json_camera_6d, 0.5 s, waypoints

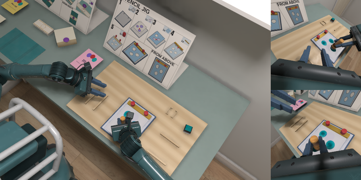R -54 130 1170, -18 -33 93, 98 -16 13, 20. L -139 0 1177, 74 34 58, 0 86 -51, 36. Base. Camera 1151, 4 -51 -86
{"right": {"position": [-0.054, 0.130, 1.170], "rotation": [-0.107, -0.931, -0.350, 0.978, -0.163, 0.133], "gripper": 0.020}, "left": {"position": [-0.139, 0.000, 1.177], "rotation": [0.670, -0.375, -0.641, -0.005, 0.861, -0.509], "gripper": 0.036}, "base": [0.000, 0.000, 0.000]}

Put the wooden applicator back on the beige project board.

{"right": {"position": [-0.003, 0.111, 1.154], "rotation": [-0.041, -0.940, -0.340, 0.994, -0.072, 0.079], "gripper": 0.009}, "left": {"position": [-0.139, 0.000, 1.177], "rotation": [0.670, -0.375, -0.641, -0.005, 0.861, -0.509], "gripper": 0.036}, "base": [0.000, 0.000, 0.000]}
